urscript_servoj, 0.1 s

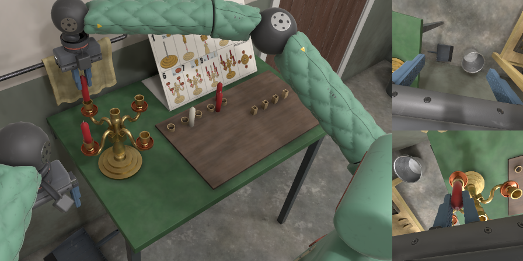R joints 118 -1 -104 61 -58 92 63, 841 218 277, -2 0 -100, -6 -100 0, 18. L joints 158 80 -125 124 117 -110 45, 499 471 297, 0 0 -100, 0 100 0, 110. Torso joints 446. Base. Camera 21 532 1019, 50 -46 -74, -62 -78 7
servoj([2.0531, -0.0120, -1.8122, 1.0718, -1.0209, 1.6066, 1.0921]) # right
rq_move(213) # right
servoj([2.7513, 1.3896, -2.1888, 2.1558, 2.0344, -1.9189, 0.7849]) # left
rq_move(0) # left
set_torso([0.446])
set_base([0.000, 0.000, 0.0000])

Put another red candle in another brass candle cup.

servoj([2.0510, -0.0077, -1.8133, 1.0815, -1.0227, 1.6012, 1.0961]) # right
rq_move(235) # right
set_base([0.000, 0.000, -0.0003])
